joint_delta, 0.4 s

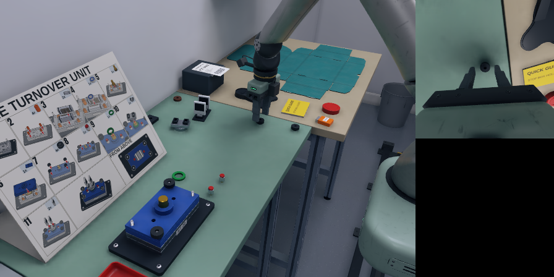R joints 5 35 -20 109 19 38 -26, 497 -173 894, 0 0 -100, -18 -98 0, 44. Torso joints 536. Base. Camera 157 808 1467, 39 -74 -54, -88 -48 1

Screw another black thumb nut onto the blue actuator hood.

R508519510502508479493500 B500500500
